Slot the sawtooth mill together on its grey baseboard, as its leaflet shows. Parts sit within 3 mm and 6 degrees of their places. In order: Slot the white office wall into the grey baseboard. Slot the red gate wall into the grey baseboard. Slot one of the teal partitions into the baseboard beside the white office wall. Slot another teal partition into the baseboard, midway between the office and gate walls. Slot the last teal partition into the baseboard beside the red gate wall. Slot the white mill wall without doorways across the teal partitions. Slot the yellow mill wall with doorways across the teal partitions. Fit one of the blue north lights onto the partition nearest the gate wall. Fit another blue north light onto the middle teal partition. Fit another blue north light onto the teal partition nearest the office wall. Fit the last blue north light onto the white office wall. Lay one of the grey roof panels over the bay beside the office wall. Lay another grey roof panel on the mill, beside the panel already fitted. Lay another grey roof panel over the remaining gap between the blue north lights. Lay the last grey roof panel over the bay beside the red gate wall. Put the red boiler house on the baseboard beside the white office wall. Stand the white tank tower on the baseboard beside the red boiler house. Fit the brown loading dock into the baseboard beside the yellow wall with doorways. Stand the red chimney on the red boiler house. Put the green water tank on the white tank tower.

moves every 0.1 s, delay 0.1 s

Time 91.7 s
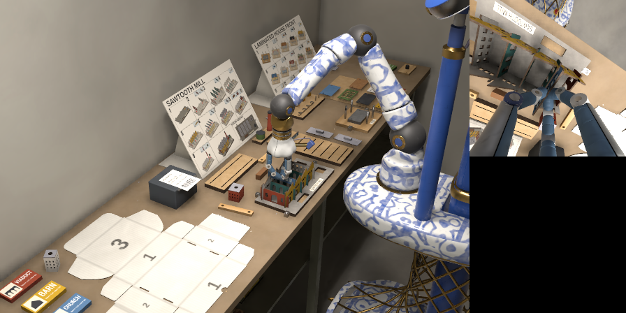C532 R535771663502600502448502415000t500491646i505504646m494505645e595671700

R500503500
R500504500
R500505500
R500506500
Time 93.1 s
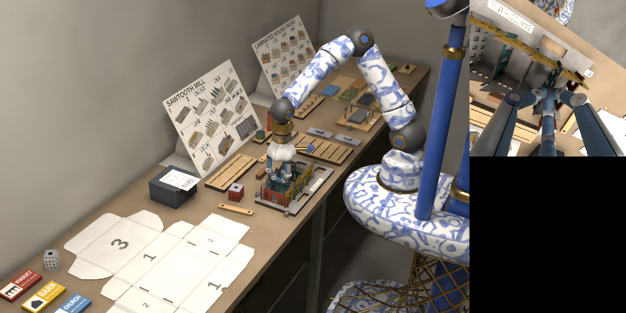C532 R535775663502600502448502415000t500491646i505504646m494505645e594672700

Rt500499500i501500500m499500500e497503504
Rt500499500i501501500m499501500
Rt500498499i502501499m498501499
Rt500498499m498501499
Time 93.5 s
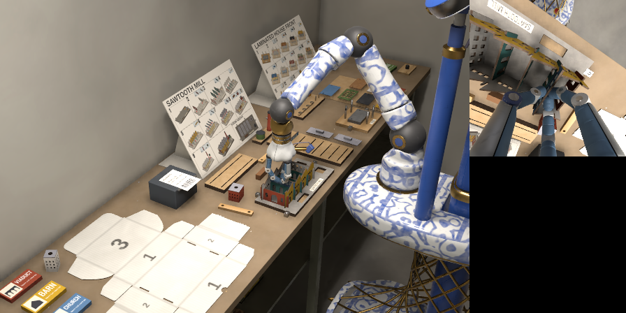C532 R534775663502600502448502415004t500488647i507506646m492506646e593673701

Rt500494499i506503500m495502500
Rt500495500i506503501m495502501
Ri506502501m495502502
Rm497501501
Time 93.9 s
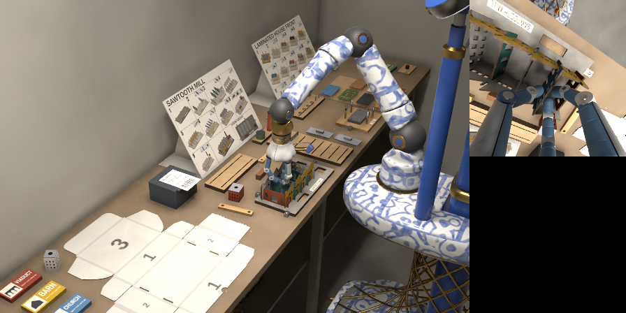C532 R534775663502600502448502415015t500483646i512508646m488508646e593673701

R500498500t500498500i504501500m496502501
R500491500t500496500i505502500m495502500
R501483502500502500500
R502480511500507500500
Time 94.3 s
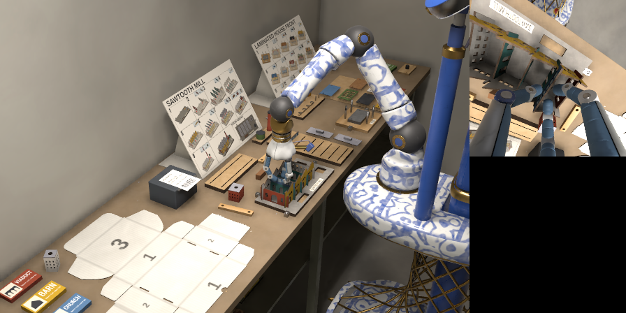C532 R534772663502600502447502415023t500480646i517510646m484510646e594673701

R504482521500513500500
R506489531500517500500m499501500
R507495537500519500500
R508500540500519500500
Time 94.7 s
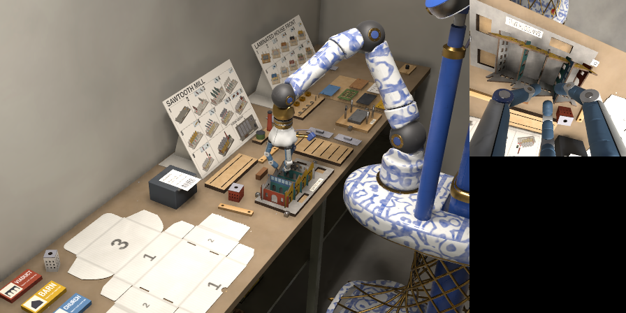C532 R536766673502600501432502427027t500479646i519511647m482510646e602668701

R508503540501519500500
R508504540501519500500
R507505540500519501500
R507505540500519501500e511500508
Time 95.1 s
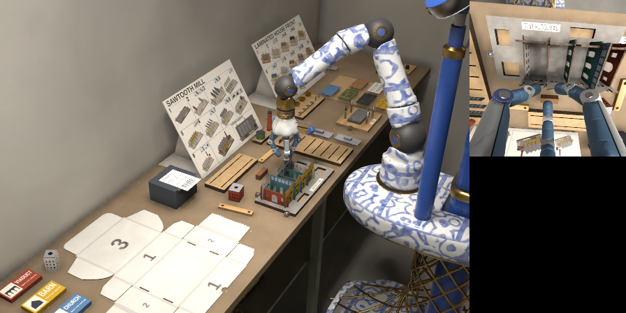C532 R539767690502600501414502449027t500479646i519511647m481511646e609666702

R508505540501519500500e509501509
R508505540501519500500
R507505539500519501500
R507505539500519501500
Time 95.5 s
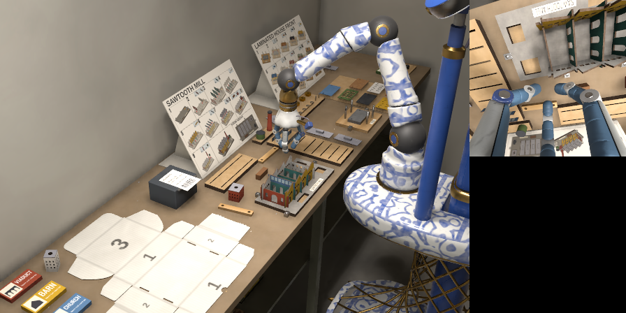C532 R543770707501600500403501476027t500479646i519511647m481511646e613666706

R507505540501519500500
R507506539501518500500
R508506539500519500500
R508506539500519501500
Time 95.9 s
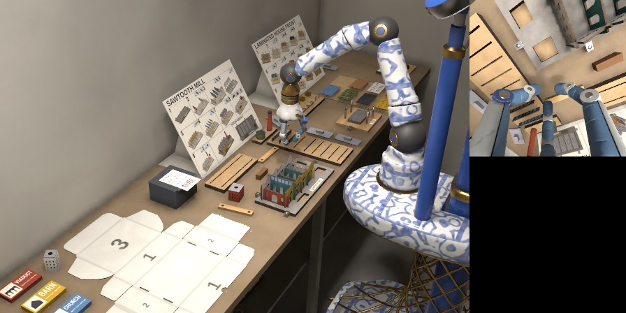C532 R546772724501600500400501503027t500479646i519511647m481511646e614668710

R507505540501519501500
R507506539501519500500
R507508538500518500500e501510517
R507509535500517500500e501511517
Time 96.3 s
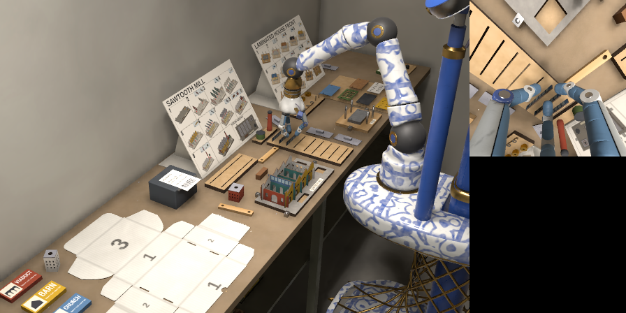C532 R549775742500600500405501532027t500479646i519511647m481511646e615671715

R506509530501515500500
R504510521501511500500
R502509512500507501500
R501505505500504501500
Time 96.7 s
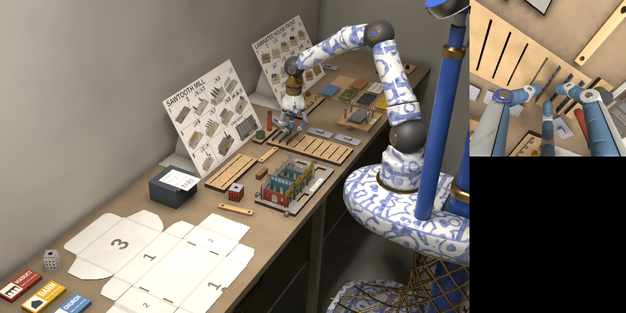C532 R551780753500600499413501550027t500479646i519511647m481511646e614675721

hold
hold
R500500500
hold
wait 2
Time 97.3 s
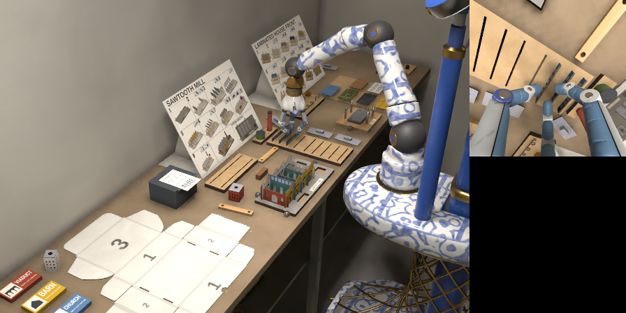C532 R551781754500600499414500552027t500479646i519511647m481511646e614676722

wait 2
R500506500t500504500i496498500m504498500
R500513501
R500515501t500504500i496498500m504498500
R500513500t500504500i495497500m504497500
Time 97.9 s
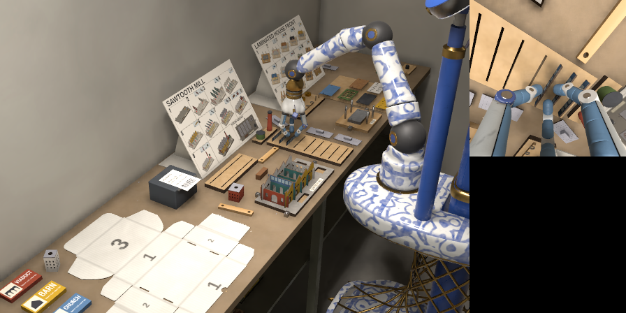C532 R551784754500600499414500552021t500482646i516509647m484509647e613677723

R500510499t500504500m504497500
R500507500t500504500i495497500m504497500
Rt500504500i495497500m504498500
Rt500504500i495497500m504498500
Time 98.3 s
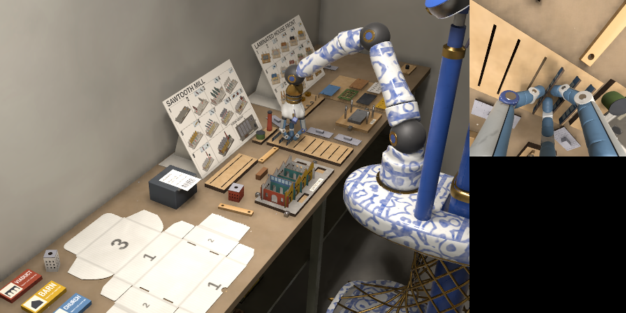C532 R551788754500600499414500552011t500487646i511506647m488507647e612679725

Rt500504500i495497500m504498500
Rt500499500i495497499m505497500
Rt500499500i495497499m505497500
Rt500506498i494496496m505497497
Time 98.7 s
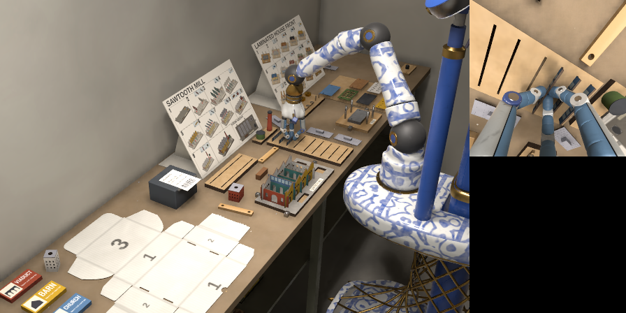C532 R551788754500600499414500552004t500488647i507505648m492505647e612679725

Rt500512494i489493492m510494492
Rt500516492i484490488m514491488
Rt500514492
Rt500513493i486489490m515491490
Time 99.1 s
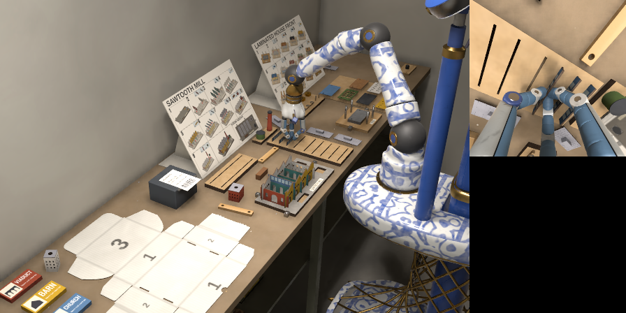C532 R551788754500600499414500552000t500490646i505504646m494504646e612679725

R500496500
R500490500
R500485499500498500500
R499482496500493499500
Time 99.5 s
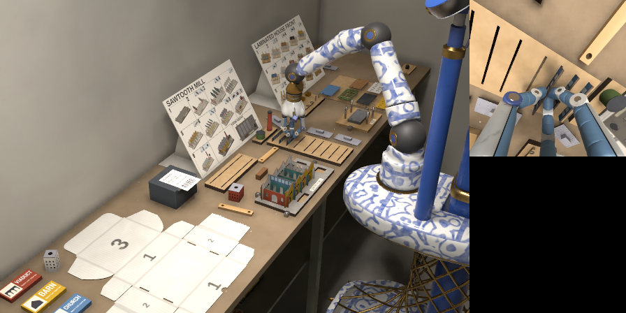C532 R551785754500600499414500551000t500490646i505504646m494504645e613678724

R498479490500488499500i484490489
R497477481501485500500
R497479474501483500500
R497483469500482499500
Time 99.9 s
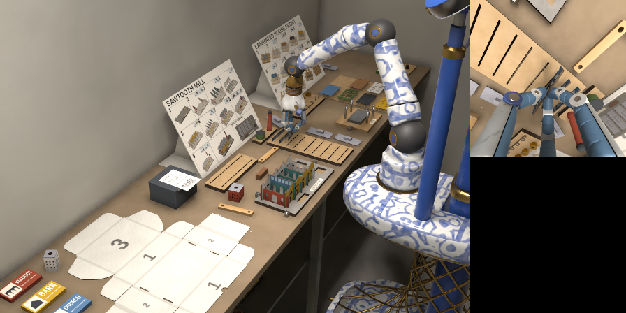C532 R550776748500600501406500535000t500490646i505504646m494504646e615674719

R496487467500481499500e504491488
R496489466500481499500
R496491465500481499500
R495494464499481499500
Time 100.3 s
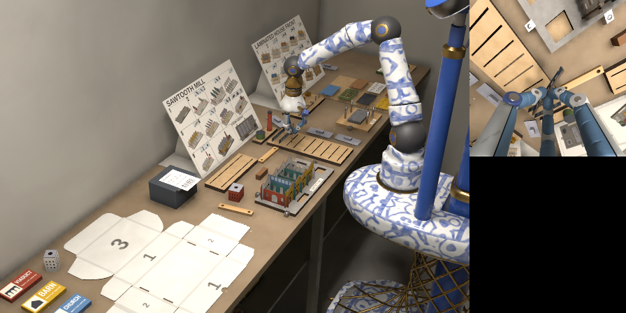C532 R549770732501600502400501504000t500490646i505504646m494504646e617668711

R495494464499481499500
R495494465500482499500
R495494465500482499500
R495495465500482499500
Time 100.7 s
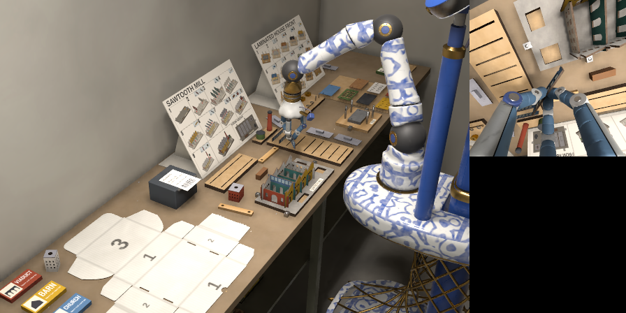C532 R547768718502600502402502480000t500490646i505504646m494504646e616666707

R496495465500482499500
R496494465499482499500e498499495
R496494464499481499500e497500497
R495495465500481499500
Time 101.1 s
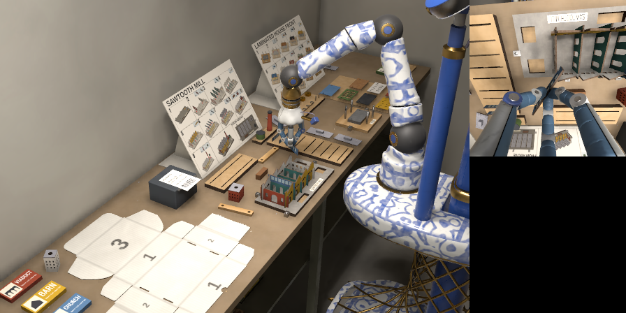C532 R545765703502600503411503454000t500490646i505504646m494504646e615664703

R495495464500481499500
R495496465499482499500
R496497466499482499500
R495497465499482499500
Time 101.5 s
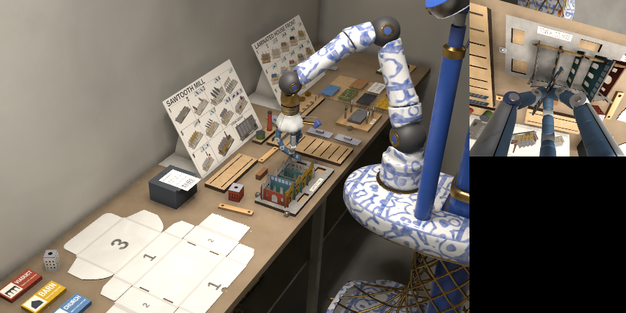C532 R543764688503600504428505431000t500490646i505504646m494504646e613664701

R495500468500483499500
R496503474500486499500
R498506482499490499500
R499510491499494499500
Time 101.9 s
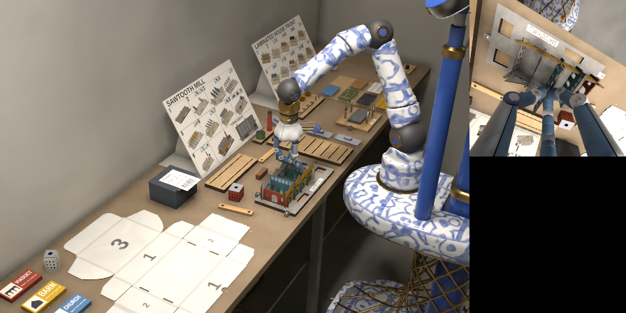C532 R541764675503600505446506416000t500490646i505504646m494504646e608665699

R500509498
hold
hold
R500500500
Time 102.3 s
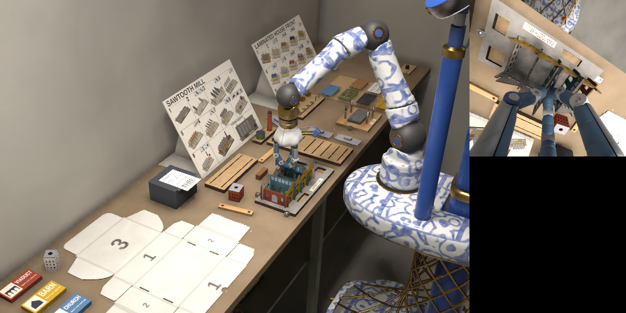C532 R541767674504600504449506414000t500490646i505504646m494504646e605667701

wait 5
R500501500
R499503500500500499500
R499505500
R500505500
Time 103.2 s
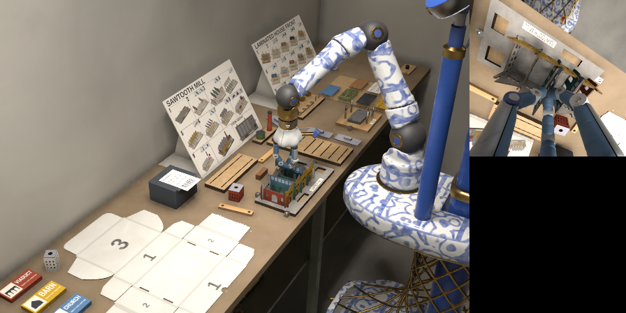C532 R541768674505600504449506414000t500490646i505504646m494504646e604667701

R501505500
R500505499
R499505499
R500504499
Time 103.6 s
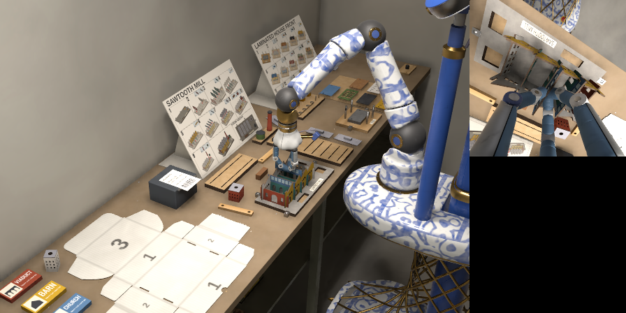C532 R541770673505600504448506414000t500490646i505504646m494504646e603668701

hold
hold
hold
R500502500
R500504500
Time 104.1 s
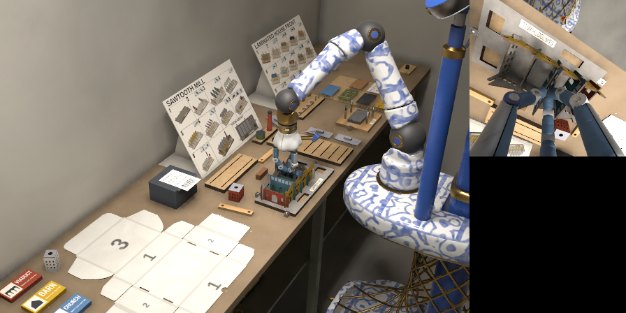C532 R541771673505600504448506414000t500490646i505504646m494504646e602669701

R499504500
R500504500
R500505500
R500505499
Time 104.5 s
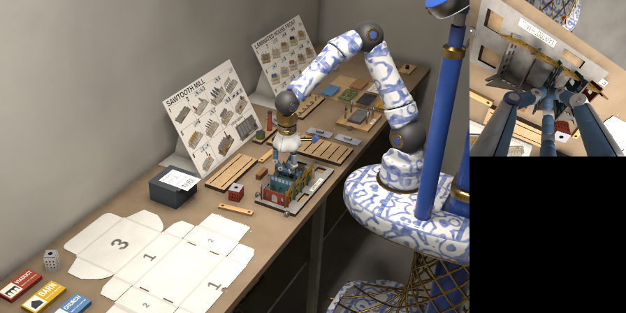C532 R541773673505600504449506414000t500490646i505504646m494504646e601669702

R500505499
R500505500
hold
hold
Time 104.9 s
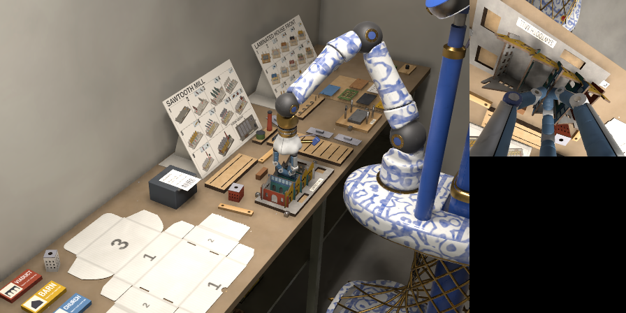C532 R541775673505600504448506414000t500490646i505504646m494504646e600670702

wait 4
Rt500507497i492495495m507495496
R499500500t500501500i499500500m501500500
Rt500499500i501500500m499500500
Rt500499500i501501500m499501500
Rt500498499i502501499m498501499
R500500500t500498499i502501499m498501499
Rt500494499i507503500m494503500
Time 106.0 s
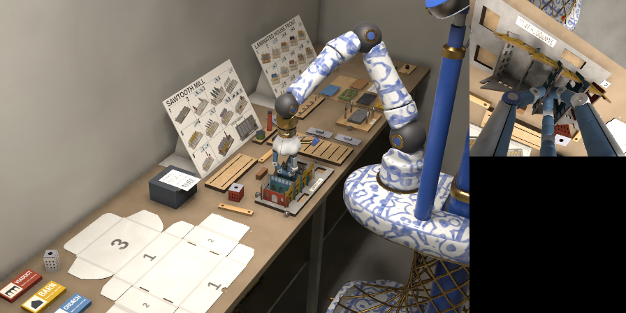C532 R541775673505600504448506414005t500487647i507505646m492505646e600670702

Rt500495500
Rt500497501m495502501
Rm497501501
R500498500t500498500i504502500m496502500
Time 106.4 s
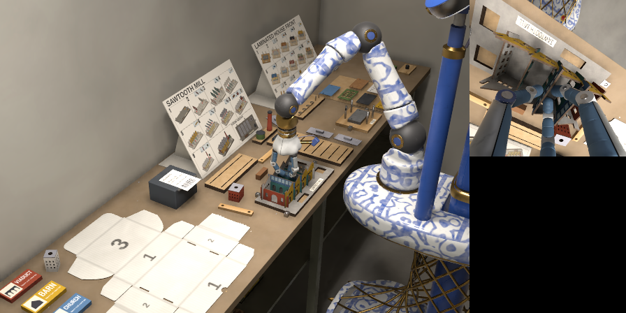C532 R541775673505600504449506414016t500482646i513508646m487508646e600670702

R500491500500501500500t500496500i505503500m495503500
R500483501500502500500e509496500
R501481509500507500500
R501483520500513501500
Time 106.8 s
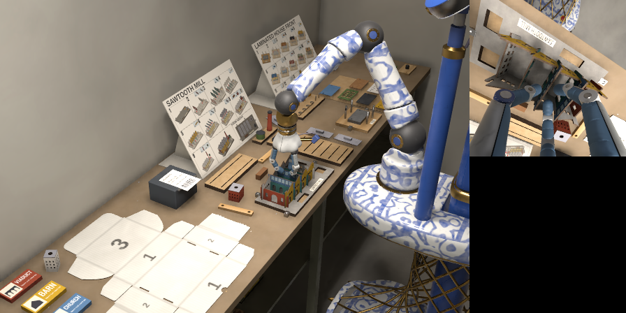C532 R541770673505600504446506416026t500479647i518511646m482510646e603668702

R502489529500517501500
R502495535500519501500
R502500537500519501500
R502502538501519501500
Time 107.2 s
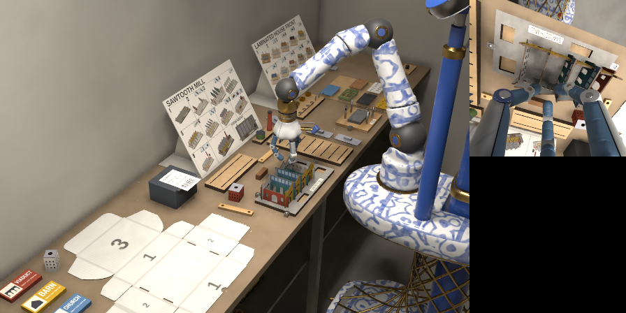C532 R541766684504600503429505429027t500478647i519511647m481511646e608666702

R502504537501519501500
R502505537501519501500
R502505537500519501500
R502505537500519501500
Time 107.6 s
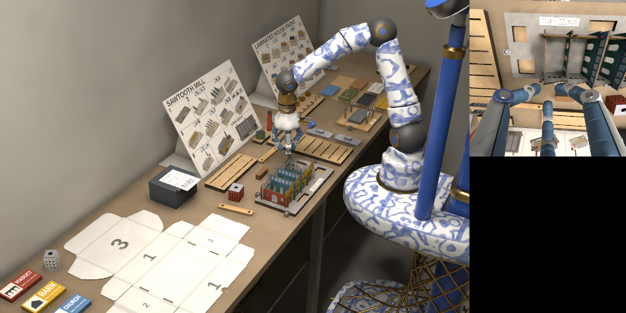C532 R542768700504600502412504452027t500478647i519511647m481511646e611666704

R502505537501519501500e503505512
R502505537501519501500
R503506536500518501500
R502506537501519501500
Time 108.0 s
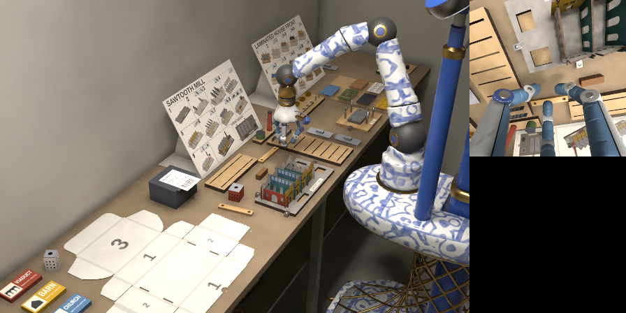C532 R543770717503600501402503479027t500478647i519511647m481511646e612668709

R502505537501519501500
R502505536500519501500
R502506536500519501500
R502507537501519501500
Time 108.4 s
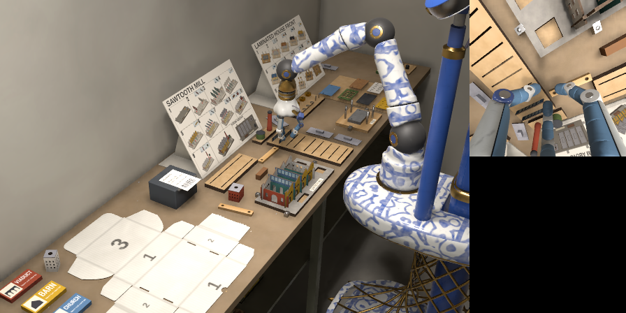C532 R544773732502600500400502507027t500478647i519511647m481511646e612671714

R502507537501519501500
R502508536500519501500
R502509533500517501500
R502510528500515501500
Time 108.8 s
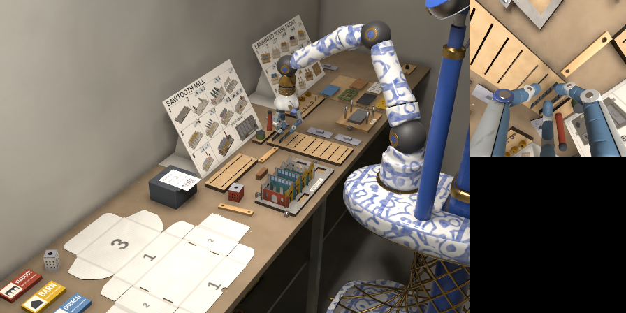C532 R544776748501600499406501535027t500478647i519511647m481511646e611676720

R501509519501511500500
R501509511501508500500
R500505505
hold
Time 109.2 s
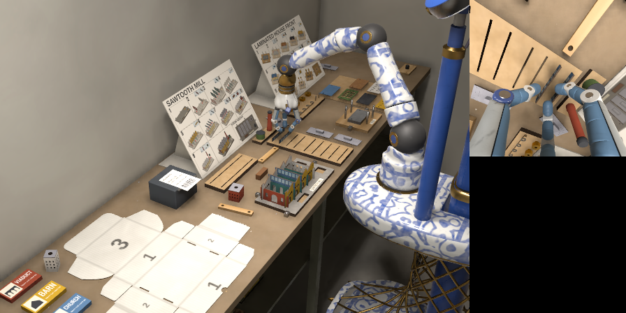C532 R545780757500600500414501551027t500478647i519511647m481511646e609679724

hold
hold
hold
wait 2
R500506500t500505500i496497500m504498500
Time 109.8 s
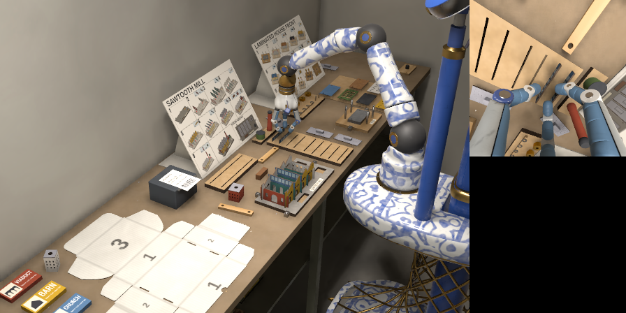C532 R545781757500600500414500552027t500478647i519511647m481511646e609679724

R500513501e499507508
R500516501t500505500
R500513500t500505500i496497500m504498500
R500510499t500505500i496498500m504498500
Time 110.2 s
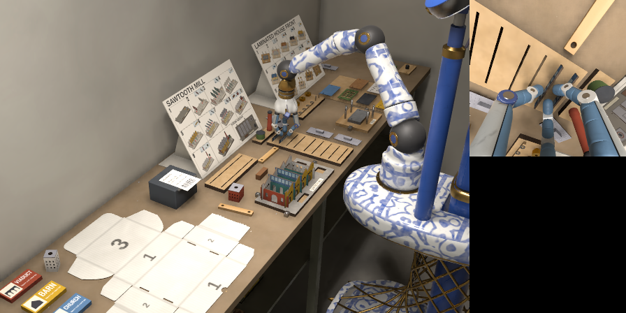C532 R545786758500600500414500552018t500484647i515508647m485509646e608682726

R500506500t500505500i496498500m504498500
Rt500505500i495498500m504497500
Rt500505500i495498500m504497500
R500500500t500506500i495497500m504497500
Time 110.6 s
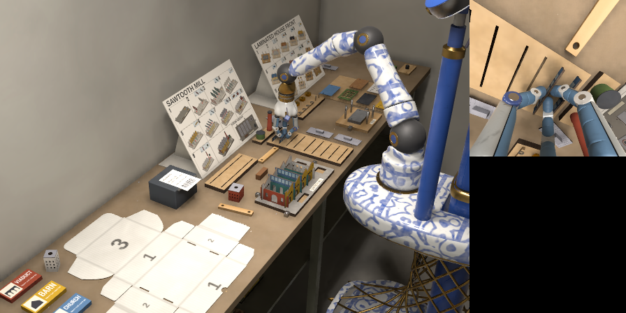C532 R545788758500600500414500552007t500490647i510507647m489507647e608683727

Rt500500499i495496500m500499500
Ri495496499
Rt500506497i495496496m505496497
Rt500512495i490493493m512493494
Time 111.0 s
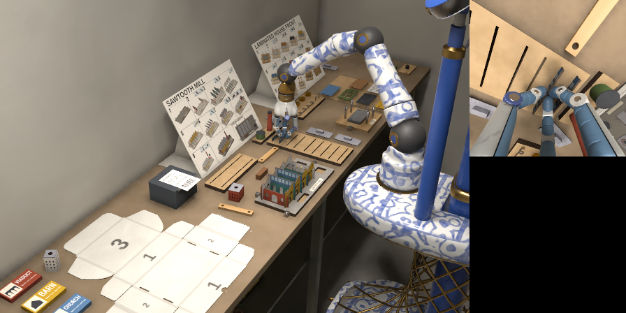C532 R545788757500600500414500552005t500488647i507505648m490506647e608683727

Rt500517492i485490488m517490489
R500499500i485489489m515490490
R500494500
R500487499
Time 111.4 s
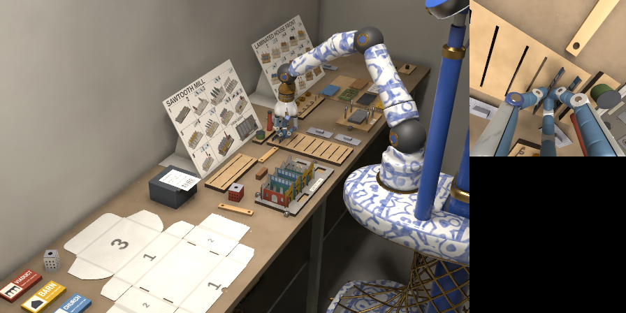C532 R545788758500600500414500552000t500491647i505505646m494505646e608683727

R500485495500496500500t500515492m513490491
R500486489499491500500
R501487481500486500500
R501487474500483500500i487489490
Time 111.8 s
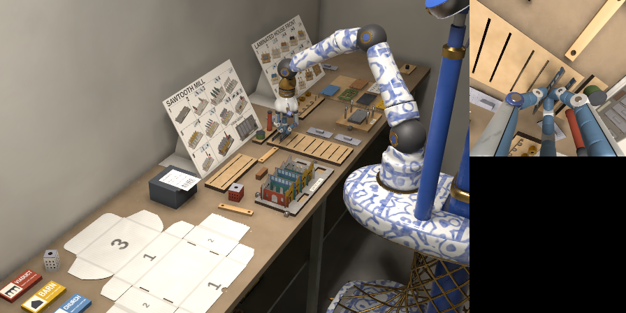C532 R545782754500600500410500544000t500492647i505505646m494505646e609680725

R501488471500482499500
R501489470500482499500
R501490469499481500500
R501490469499481500500
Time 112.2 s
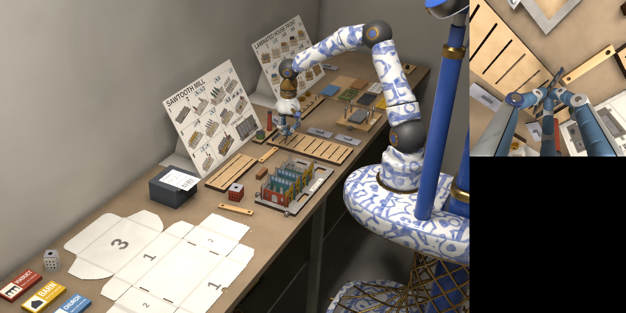C532 R545777742500600500402500518000t500492647i505505646m494505646e612674719

R501491470500482499500
R501492469500482499500
R501492469499482500500e506494492
R501491469499481500500
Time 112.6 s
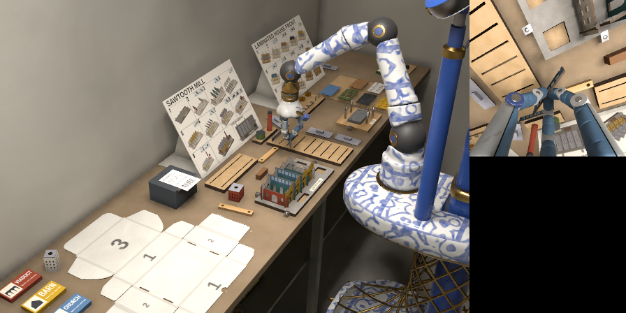C532 R546773728501600501400501490000t500492647i505505646m494505646e614670713

R501492469499481499500
R501492469499482499500
R501492469499482500500
R501491469499482500500i488488490m512490491
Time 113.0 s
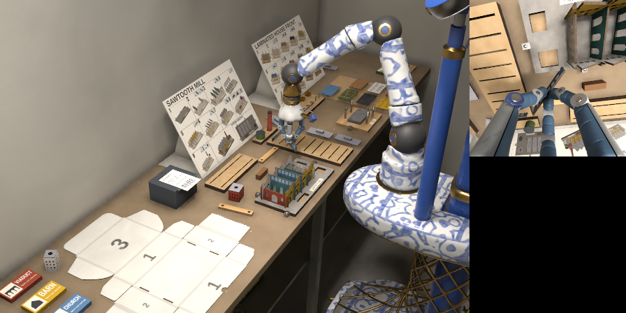C532 R546769713501600500408501460000t500492647i505505646m494505646e617666707

R501491469500481499500
R501492469500481499500
R501493469499482500500t501516491i488488491
R501493469499482500500e501498496
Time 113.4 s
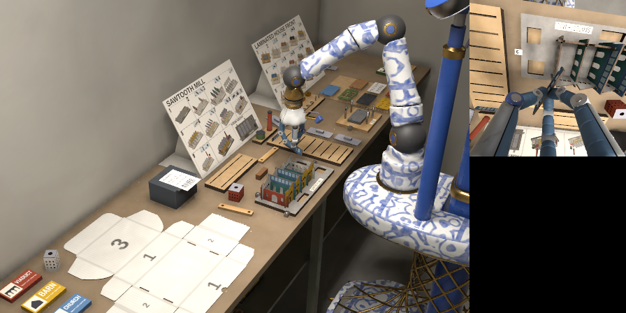C532 R547766701501600501421501439000t500491647i505505646m494505645e617664703

R500494469499481499500e499499498
R500496470499482499500e497500497
R501499474499485500500e497500498
R501503479499488500500
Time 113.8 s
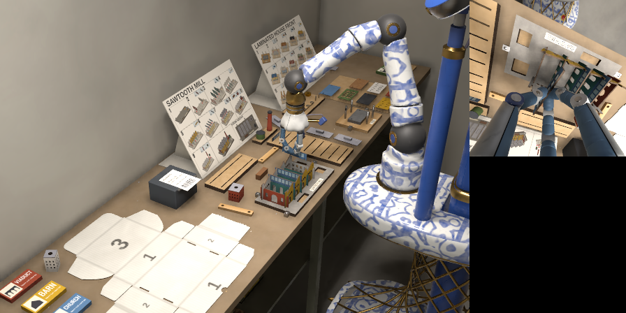C532 R547763688502600501440501420000t500492647i505505646m494505645e617663701

R500507488499492500500
R500509495500496500500
R501506499
R500502500
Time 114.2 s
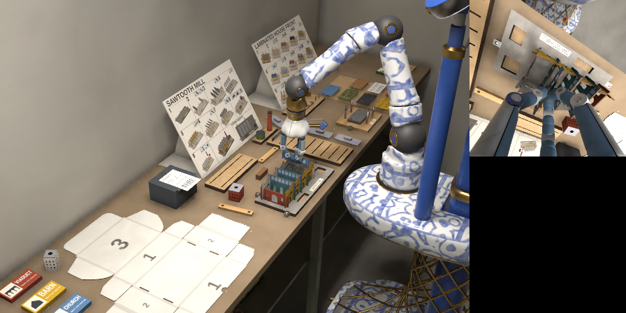C532 R547766684502600501448501414000t500492647i505505646m494505645e615664701

hold
Rt501516491i489488491m511490492
Rt501516491
Rt501516491
Rt501516491
Rt501517491
Rt501517490
Rt501517490
Rt501517490
Rt501517490
R500502500t502517490
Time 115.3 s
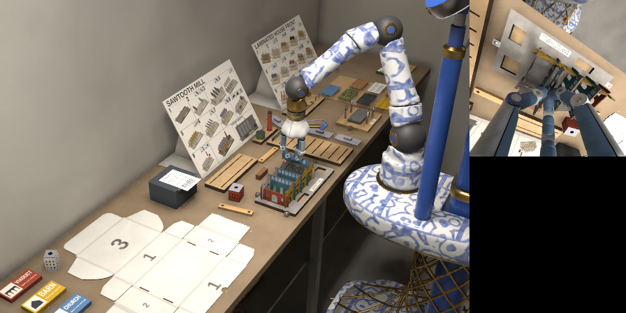C532 R547767684501600500448501415000t500492647i505505646m494505646e615664702

R500504501t502517490
R500505501t502517490
R501505500t502517490
R501505500t502517490m510490492
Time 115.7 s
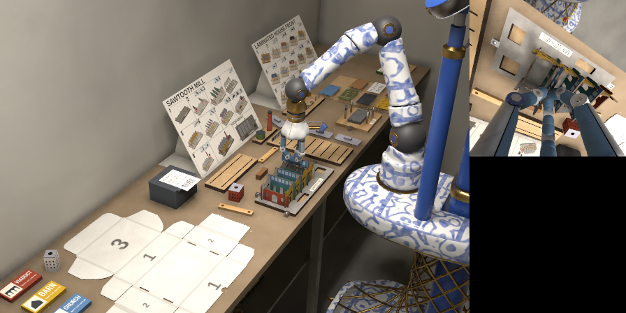C532 R547768684501600500448501415000t500492647i505505646m494505646e614664702

R500504500t502517491m510490493
R499504500t502517490
R500504499t502517490
Rt502517490
